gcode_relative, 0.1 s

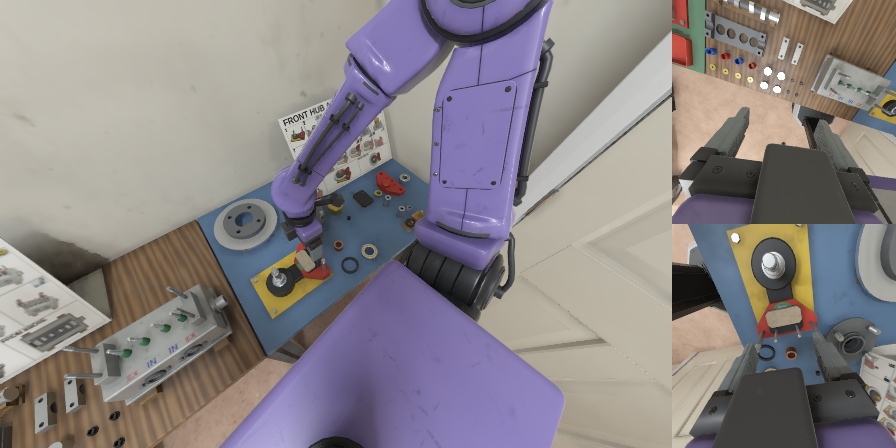R 351 -199 146, 0 0 -100, 99 -16 0, 79. L 420 431 379, 0 0 -100, 0 -100 0, 94. Base. Head -46 56. Camera 99 -49 659, 39 -40 -83, -72 -70 0

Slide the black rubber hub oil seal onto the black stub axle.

M100 (base) 0.0 0.0 -2.3
